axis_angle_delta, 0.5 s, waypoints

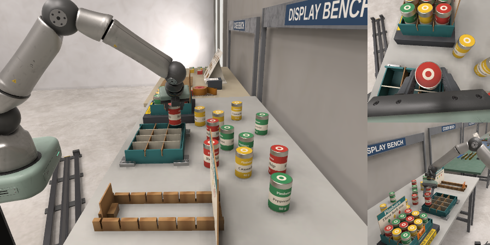R 620 129 137, 6 66 -75, 100 -8 0, 51. Base. Camera 467 -835 449, 18 91 -36, 98 -21 -5

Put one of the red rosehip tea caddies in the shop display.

position: 0.0 0.0 -5.1; rotation: -0.74 -0.31 -0.59 0.1; gripper: 4.1
base: 0.0 0.0 0.0
